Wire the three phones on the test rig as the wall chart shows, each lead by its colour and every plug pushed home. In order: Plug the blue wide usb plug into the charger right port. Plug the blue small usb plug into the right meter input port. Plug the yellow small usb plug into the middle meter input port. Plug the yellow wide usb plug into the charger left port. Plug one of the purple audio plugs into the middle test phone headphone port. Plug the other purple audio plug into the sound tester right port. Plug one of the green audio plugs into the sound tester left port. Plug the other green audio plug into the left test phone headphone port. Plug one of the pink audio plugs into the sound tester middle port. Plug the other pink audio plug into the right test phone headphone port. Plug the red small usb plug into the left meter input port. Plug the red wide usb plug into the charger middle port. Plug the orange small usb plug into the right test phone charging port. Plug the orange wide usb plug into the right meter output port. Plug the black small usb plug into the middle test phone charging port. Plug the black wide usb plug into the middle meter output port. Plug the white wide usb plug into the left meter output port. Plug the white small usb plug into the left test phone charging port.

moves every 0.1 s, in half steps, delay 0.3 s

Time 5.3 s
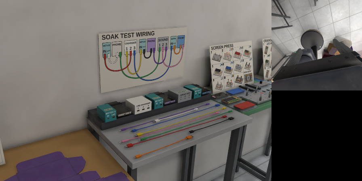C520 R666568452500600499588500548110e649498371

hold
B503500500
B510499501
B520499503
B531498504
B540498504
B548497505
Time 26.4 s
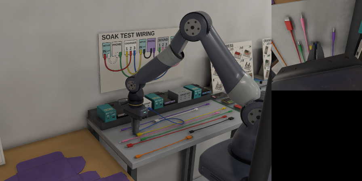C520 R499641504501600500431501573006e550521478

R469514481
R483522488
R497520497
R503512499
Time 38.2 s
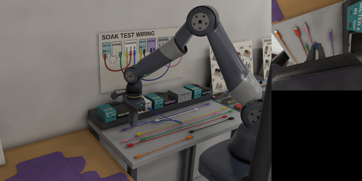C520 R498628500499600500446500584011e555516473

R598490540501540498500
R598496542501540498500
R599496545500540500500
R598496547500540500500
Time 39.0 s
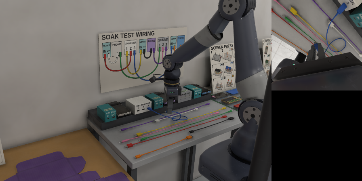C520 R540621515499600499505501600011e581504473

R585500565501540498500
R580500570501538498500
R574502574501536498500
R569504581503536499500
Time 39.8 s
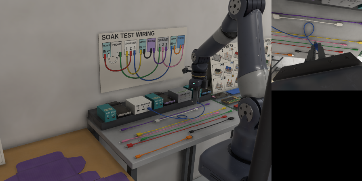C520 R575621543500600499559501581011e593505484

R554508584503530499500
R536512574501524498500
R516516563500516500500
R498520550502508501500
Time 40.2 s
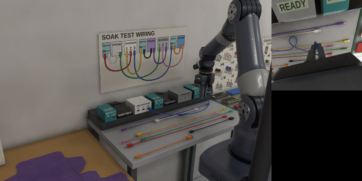C520 R589622562499600499577501563011e597510496

R486524542503504499500
R483522532
R487514521
R492506510
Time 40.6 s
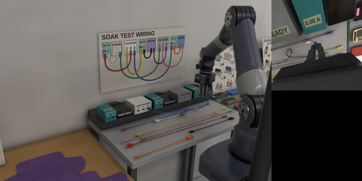C520 R591626576500600500584501554011e599517507

hold
hold
hold
hold
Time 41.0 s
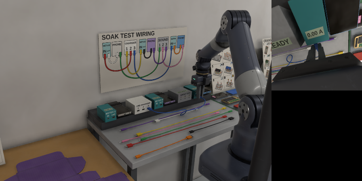C520 R589629580500600500584500554011e597522512

hold
R499500497
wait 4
R497498503
R492496510
R491498514
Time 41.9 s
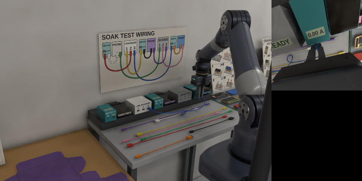C520 R588629580500600500584500554011e597522512

R490498518
R488498517
R489498519
R490498516503500503500
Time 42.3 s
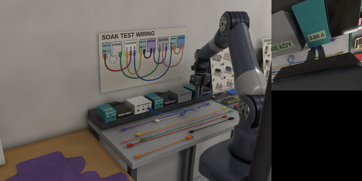C520 R587629581501600499584500554011e596523513

hold
R494498513
R497498509
R498498506
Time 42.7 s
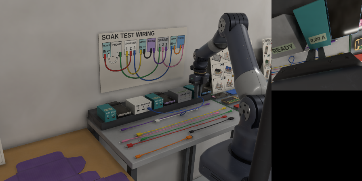C520 R586629582501600497584501554011e595525515

R499498504
hold
R499498504
hold
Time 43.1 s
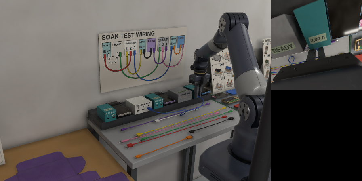C520 R586629582500600498584501554011e596524514

hold
R503498497
R507498492
R512498485
R513496479
R512496483
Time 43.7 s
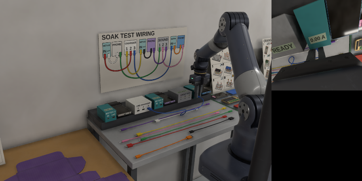C520 R586629582499600500584501554011e596523514

hold
R501500498
hold
R501498498500500500507
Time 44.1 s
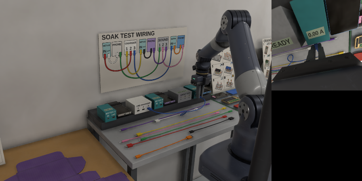C520 R588629580499600500584501554011e597522512

R503490497
R506476496
R507456492500500500507
R506442494
R495448513
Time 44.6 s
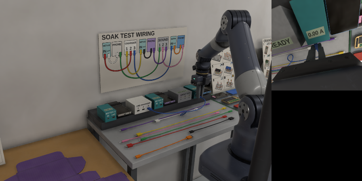C520 R588628580500600500584501554012e597521511

R482464534
R472488543
R473506541
R482516528
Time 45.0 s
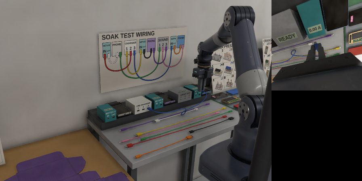C520 R589618580500600500584500554012e598518507

R492520510
R499516502
R501508498
R501504498
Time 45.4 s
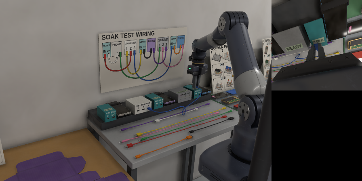C520 R584618589500600499584501554012e595524514

R501506498
hold
hold
R501506498500500500490
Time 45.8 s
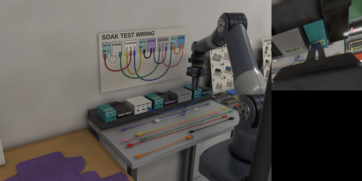C520 R584620589500600500584500554012e595524514

R501504498
R501496496
R503488491
R513486475
R523492459
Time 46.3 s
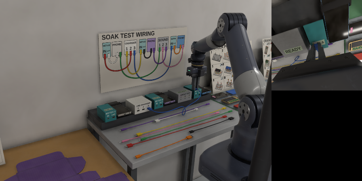C520 R584620589500600500584500554011e595525514

R526504456
R521518463
R512534477
R503542492
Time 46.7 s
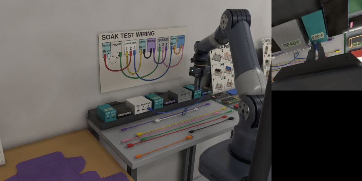C520 R587619583500600500584500554011e596521510

R500538500
R500526500
R501512498
hold
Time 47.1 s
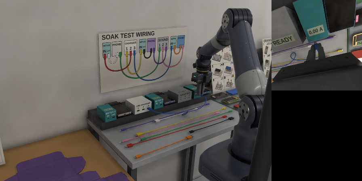C520 R589627579500600500584500554011e597520510

hold
R496498507
R491498514
R488498517
